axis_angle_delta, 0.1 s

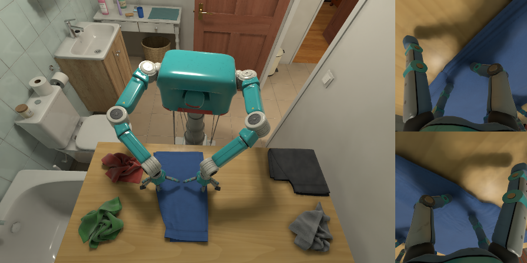R 547 -137 860, -1 10 -99, -100 -9 0, 48, tips 0 -31 123, 96 0 109, 0 31 123, -96 0 108. L 529 79 862, 1 -11 -99, 99 10 0, 48, tips 0 30 123, 90 0 114, 0 -31 123, -95 0 110. Base. Camera 892 47 1881, -57 -2 -82, -9 99 4

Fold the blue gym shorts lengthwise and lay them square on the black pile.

right position: 0.0 0.0 -0.2; gripper: 4.8; thumb: 0.0 0.0 0.0; index: 0.1 0.0 0.0; middle: 0.0 0.0 0.0; ring: 0.0 0.0 0.0
left position: 0.0 -0.1 -0.2; gripper: 4.9; thumb: 0.0 0.1 0.1; index: 0.4 0.0 -0.3; middle: 0.0 0.0 0.0; ring: -0.2 0.0 -0.1
base: 0.0 0.0 0.0
